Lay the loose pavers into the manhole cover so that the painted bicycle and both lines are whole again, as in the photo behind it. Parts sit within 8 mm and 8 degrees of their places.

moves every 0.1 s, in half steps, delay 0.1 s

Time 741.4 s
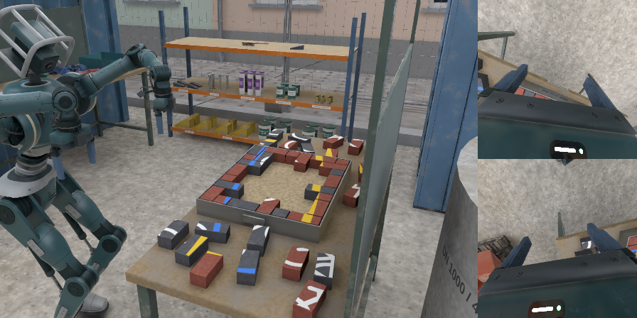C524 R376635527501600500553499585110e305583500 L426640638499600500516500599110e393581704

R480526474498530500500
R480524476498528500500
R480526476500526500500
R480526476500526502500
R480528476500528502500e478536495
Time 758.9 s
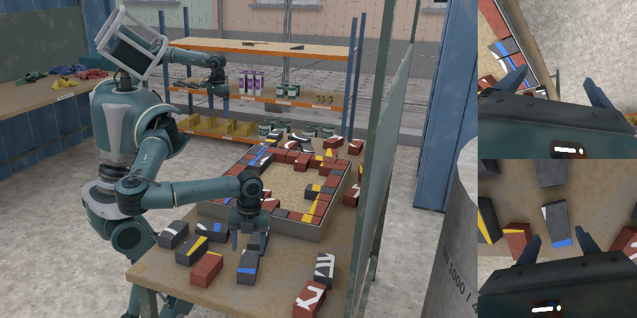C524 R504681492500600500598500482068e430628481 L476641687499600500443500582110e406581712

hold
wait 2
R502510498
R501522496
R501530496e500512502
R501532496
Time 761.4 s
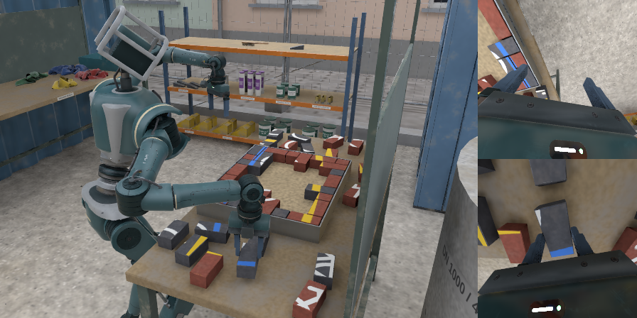C524 R504682492500600500598500482052e430629481 L476640687499600500443500582110e406581712

R507410566500516500500e527458492
R510442598500526500500e546456494
R512472616498538500500e558462495
R512488622500548500500e574478501
R512494624500552500500e585490505
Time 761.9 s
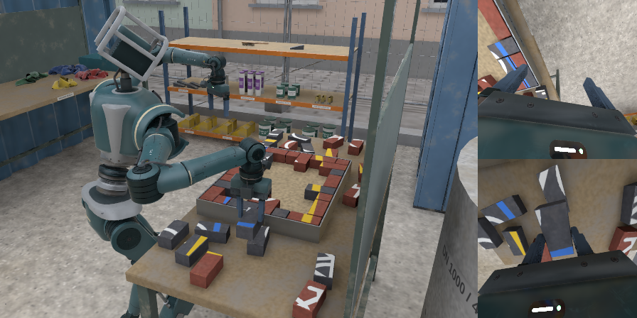C524 R507665515500600499592500460052e439619479 L476641687499600500443500582110e406582712

R512496624500552500500e600492514
R512498624500552500500e607490520
R512498622500552500500e612490530
R512496622500552500500e617494545
R514494622500550498500
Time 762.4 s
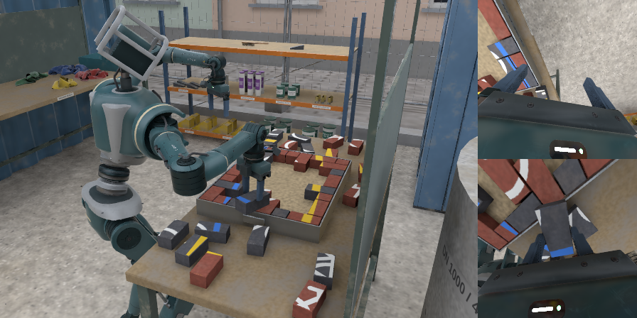C524 R509665547499600500563500422052e465616484 L476641687499600500443500582110e406581712

R514496622500550498500
R512496624500552498500
R512496622500554500500
R514496622502552500500
R514496622502552498500e578490609
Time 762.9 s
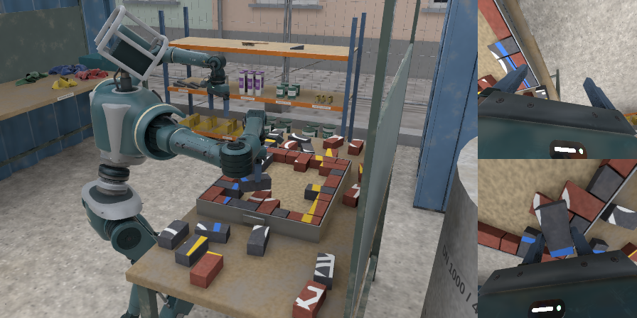C524 R512665580499600500521500402052e496615504 L476640687499600500443500582110e406581712

R512496622500552498500
R514496624500552498500
R514498624500550498500
R514502622502548498500
R513506618502542498500
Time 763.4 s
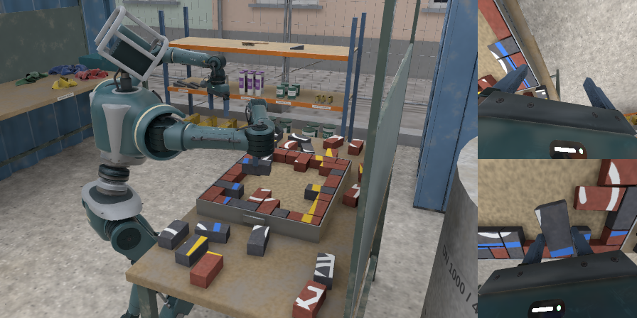C524 R516666613500600499475499403052e513613535 L476640687499600500443500582110e406581712

R510516598502528500500
R508524570500514500500
R506522536
R503512512
hold
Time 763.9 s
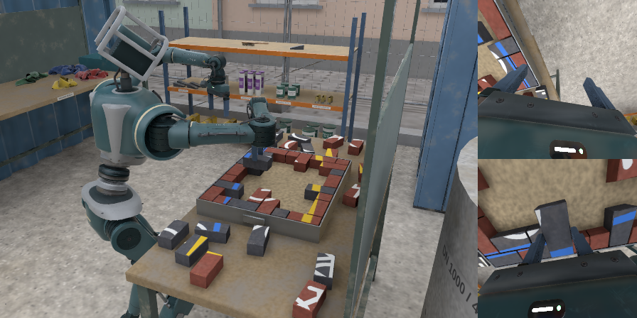C524 R517671633500600500458500409052e516615557 L476641687499600500443500582110e406581712

hold
R502496498
hold
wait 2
R502506502
R503514505
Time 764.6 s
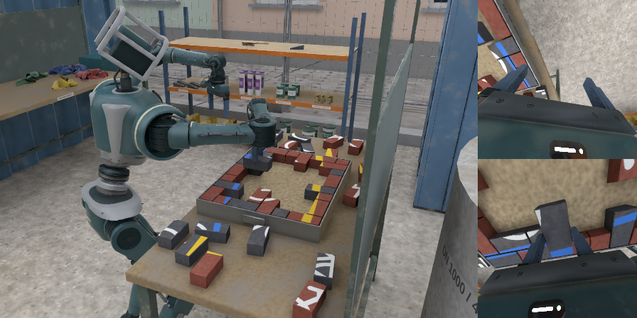C524 R517672632500600500459500409052e516616557 L476641687499600500443500582110e406581712

R503516503
R500514502
R500518500
R500524500
R500528500
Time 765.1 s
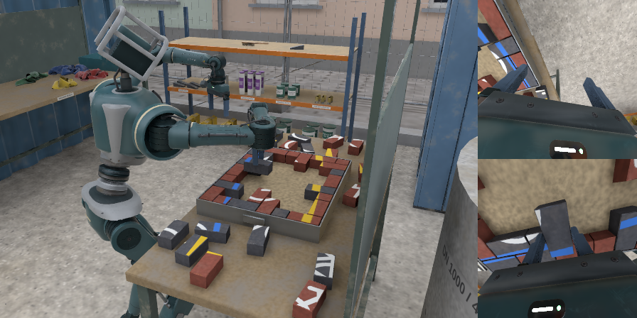C524 R518676633500600500459500409052e516618558 L476641687499600500443500582110e406581712

R500526500e500506498
R500520500e500504498
R500514500e500504498
R498510500e500504498
R498504500
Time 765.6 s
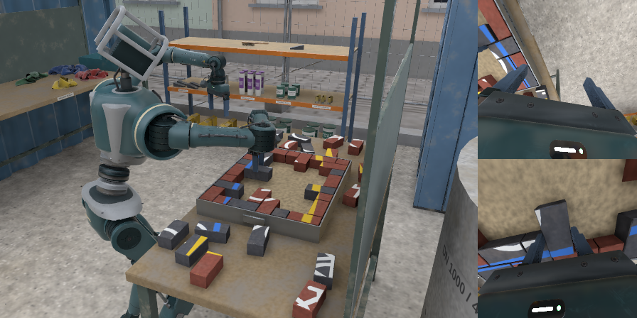C524 R518684633500600500459500409052e516620558 L476640687499600500443500582110e406581712

hold
hold
hold
R500500498500500500516
hold
hold
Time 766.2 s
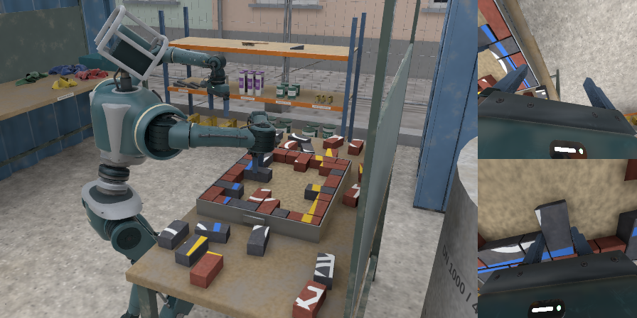C524 R518685633500600500459500409054e516621558 L476641687499600500443500582110e406581712

hold
hold
R500500500
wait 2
R499468486500496500500
R499440467500490500500
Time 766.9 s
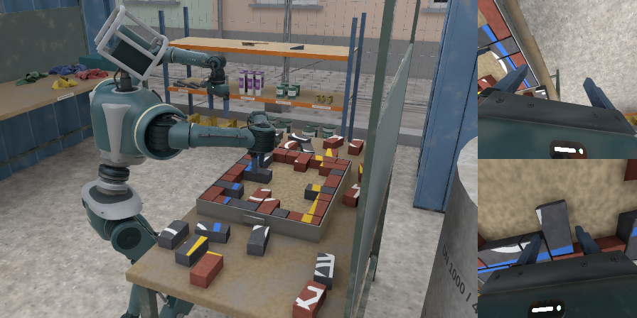C524 R518684633500600500459500409068e516621558 L476641687499600500443500582110e406581712

R498442429502474500500
R493464391500456500500
R493482370498444502500
R492494368498438502500
R492500368500434502500
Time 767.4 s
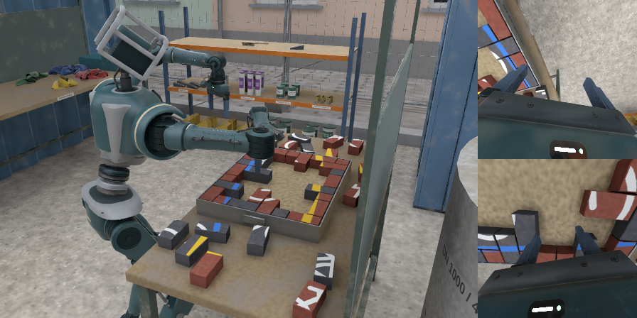C524 R517673608500600500492500400068e514616536 L476640687499600500443500582110e406581712

R492500366500434502500
R492500366500436502500
R492502366498436502500
R492502368498434500500
R494500368500434500500
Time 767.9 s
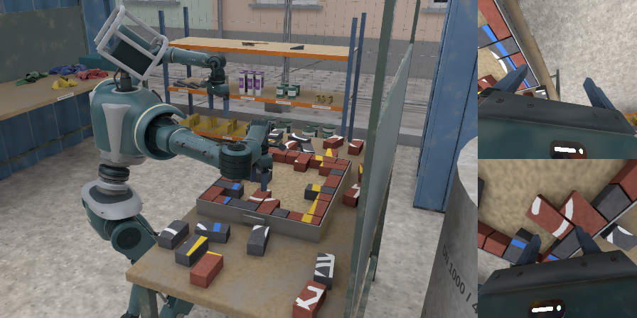C524 R515673573500600500550500413068e495616503 L476640687499600500443500582110e406581712

R494500368500436500500e387498421
R492502368500436500500e384502434
R492508368500436502500e387502448
R493514372500440500500e395498463
R496530394500456500500e423498477
